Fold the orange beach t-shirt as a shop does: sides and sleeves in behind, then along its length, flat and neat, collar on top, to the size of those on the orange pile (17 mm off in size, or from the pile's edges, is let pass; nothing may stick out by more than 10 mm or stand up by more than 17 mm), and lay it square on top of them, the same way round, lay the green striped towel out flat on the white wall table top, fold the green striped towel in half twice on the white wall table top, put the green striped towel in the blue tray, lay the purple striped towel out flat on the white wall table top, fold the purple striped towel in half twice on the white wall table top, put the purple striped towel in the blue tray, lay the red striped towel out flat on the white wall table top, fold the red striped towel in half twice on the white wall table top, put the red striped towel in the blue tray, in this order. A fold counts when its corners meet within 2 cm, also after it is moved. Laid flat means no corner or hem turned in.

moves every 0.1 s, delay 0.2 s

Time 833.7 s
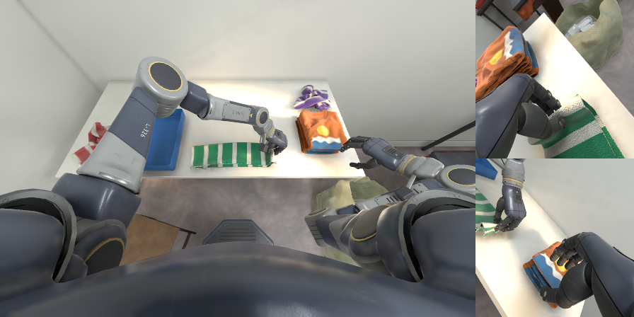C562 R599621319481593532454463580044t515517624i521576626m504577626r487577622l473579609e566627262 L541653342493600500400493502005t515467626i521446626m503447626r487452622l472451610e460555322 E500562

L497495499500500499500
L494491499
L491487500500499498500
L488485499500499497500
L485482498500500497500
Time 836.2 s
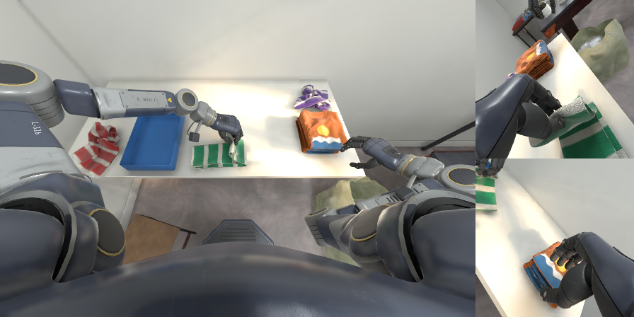C562 R599621319481593532454463580044t515517624i521576626m504577626r487577622l473579609e567627263 L496631341516599501401516498005t515466625i521446627m503447627r487452622l472451610e404549308 E500562

L476505499500499497500
L477508499500499497500
L477510499500500497500
L477511499500500497500
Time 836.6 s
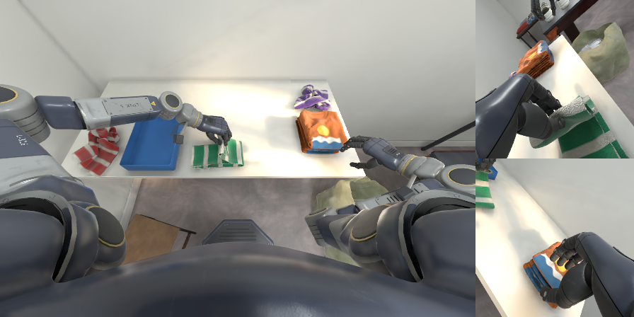C562 R599621319481593532454463580044t515517624i521576626m504577626r487577622l473579609e567627263 L485632341521598501402521498005t515466625i522446627m503447627r487452622l472451610e395554300 E500562

L478512498500499497500
L479512499500499497500
L479512499500500497500
L479513499500500497500
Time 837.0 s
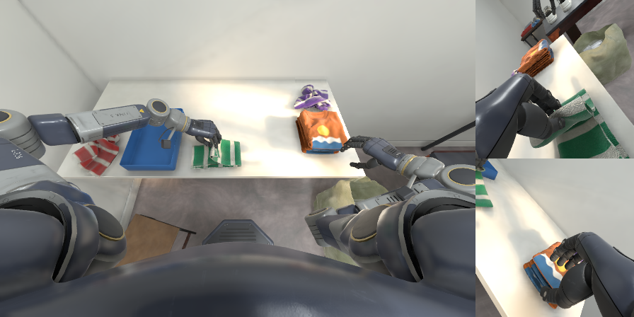C562 R599621319481593532454463580044t515517624i521576626m504577626r487577622l473579609e567627263 L476637341525597501403525497005t515466625i522446627m503447627r487452622l472451610e389561293 E500562

L480514498500500497500
L481514498500500497500
L481515499500500497500
L482515499500499497500
